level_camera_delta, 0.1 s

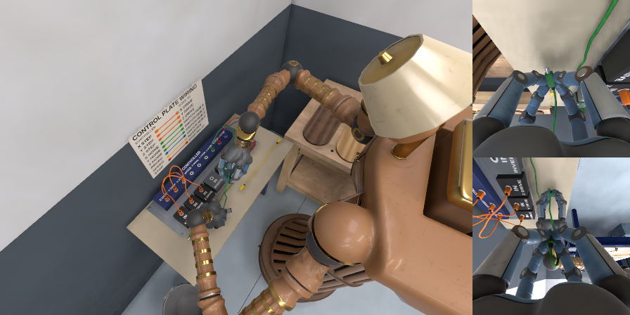R -41 928 482, -30 86 -41, 21 -36 -91, 9, tips 0 -15 178, 14 0 178, 1 13 178, -14 0 177. L -87 1174 414, 30 86 41, -93 36 -9, 12, tips 0 16 176, 14 -8 175, 1 -16 175, -13 8 173. Base. Camera 1221, -1 84 54, 100 1 0

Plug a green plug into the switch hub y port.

R498490496500499500491t500530478i458500465m498459466r539500469 L501509501500500501488t505471478i465528469m491539466r525471480 B500500500
